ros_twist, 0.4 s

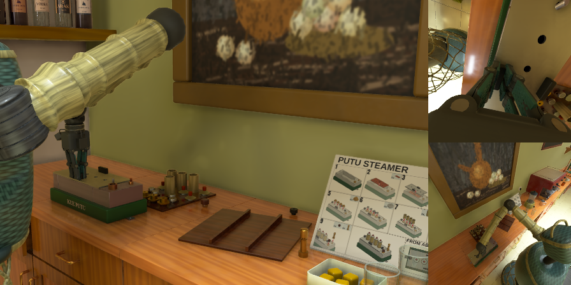R 495 257 125, 2 0 -100, 100 2 2, 11. Base. Camera -324 -1175 536, 71 68 -19, 69 -72 1

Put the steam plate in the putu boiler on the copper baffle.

twist: {linear: {x: 0.000, y: 0.000, z: -0.005}, angular: {x: 0.00, y: 0.02, z: 0.00}}
gripper: {position: 0.026}
cmd_vel: {linear: {x: 0.000, y: 0.000}, angular: {z: 0.000}}
